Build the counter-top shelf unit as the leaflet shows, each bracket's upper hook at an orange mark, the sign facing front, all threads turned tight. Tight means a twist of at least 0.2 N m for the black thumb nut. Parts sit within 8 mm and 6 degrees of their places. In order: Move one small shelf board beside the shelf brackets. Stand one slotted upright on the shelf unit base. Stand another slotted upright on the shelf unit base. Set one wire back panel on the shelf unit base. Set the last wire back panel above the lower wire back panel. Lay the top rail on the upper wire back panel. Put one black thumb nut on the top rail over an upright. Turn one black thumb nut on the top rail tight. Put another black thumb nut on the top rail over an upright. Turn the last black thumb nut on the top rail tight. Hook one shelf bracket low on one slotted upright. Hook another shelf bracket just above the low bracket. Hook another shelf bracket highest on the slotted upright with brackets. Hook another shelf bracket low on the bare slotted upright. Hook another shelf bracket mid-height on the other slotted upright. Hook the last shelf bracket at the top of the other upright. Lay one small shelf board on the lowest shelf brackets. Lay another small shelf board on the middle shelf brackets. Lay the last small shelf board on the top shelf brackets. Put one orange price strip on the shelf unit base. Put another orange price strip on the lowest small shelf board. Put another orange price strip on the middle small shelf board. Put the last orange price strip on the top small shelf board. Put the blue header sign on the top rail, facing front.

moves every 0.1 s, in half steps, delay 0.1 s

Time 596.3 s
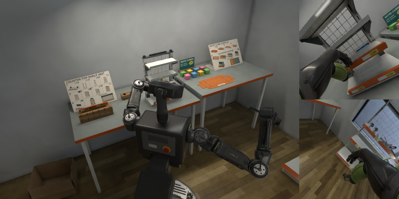C532 R666708486507600506578491562042t515518624i524575625m506575625r490540566l479539559e622715418 L516717635479584550532554422016t515469624i524438625m507438625r490460566l479461559e460672577

L395496454493500497500e394486492
L392498458492498498500e395490485
L391502468492498498500e393498479
L390506478491498496500e392510473
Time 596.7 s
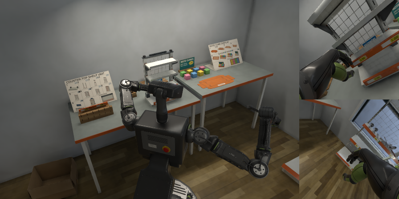C532 R665708486507600506578491562042t515518624i524575625m506575625r490540566l479539559e622715418 L491717626481587546534550420016t515469624i524438625m507438625r490460566l479461559e437670574

L387510492491500496500e388514463
L387516503493500497500e394520457
L388516512493498497500e402524452
L390518516493498497500
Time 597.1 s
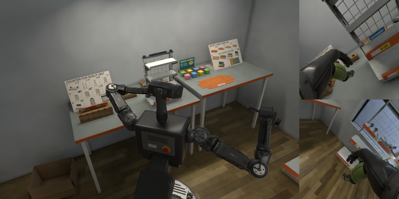C532 R665708486507600506578491562042t515518624i524575625m506575625r490540566l479539559e622715418 L467720626482590541536544418016t515469624i524438625m507438625r490460566l479461559e414674565

L390518516493500497500
L388518517493500497500
L388518517493500497500
L391518518493500497500
